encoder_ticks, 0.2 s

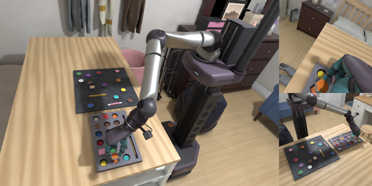R joints -2 87 63 66 60 -49 -84, 677 356 948, 6 20 -98, 100 -5 5, 15, tips 15 26 125, 15 66 126, 6 45 64, -11 42 57, -22 41 52. Torso joints 849. Base. Camera 787 699 1591, -34 -69 -64, -93 33 14
2023,3042,2768,2797,2726,1492,1090,15,15,26,125,15,66,126,6,45,64,-11,42,57,-22,41,52,849,0,0,2048

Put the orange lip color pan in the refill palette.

2020,3050,2774,2790,2720,1501,1082,0,15,34,123,16,59,124,6,45,64,-11,42,57,-21,41,52,851,0,0,2048
